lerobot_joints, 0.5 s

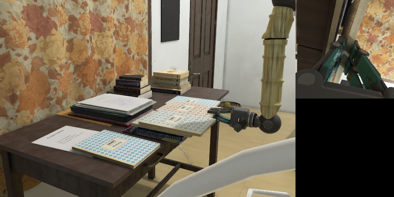R joints 122 17 -2 121 19 93 83, 747 -462 37, 82 -57 1, -1 1 100, 10. Torso joints 503. Base. Camera 1115 668 426, -7 -96 -27, -100 8 -1
{"j1.pos": 122.0, "j2.pos": 17.4, "j3.pos": -2.3, "j4.pos": 121.1, "j5.pos": 18.6, "j6.pos": 93.5, "j7.pos": 83.2, "grip.pos": 9, "t1.pos": 502.5, "forward.pos": 0.0, "left.pos": 0.0, "turn_left.pos": 0.0}

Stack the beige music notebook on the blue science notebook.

{"j1.pos": 122.4, "j2.pos": 18.8, "j3.pos": -4.4, "j4.pos": 122.2, "j5.pos": 16.4, "j6.pos": 94.8, "j7.pos": 84.4, "grip.pos": 0, "t1.pos": 502.6, "forward.pos": 0.1, "left.pos": 0.0, "turn_left.pos": 0.0}
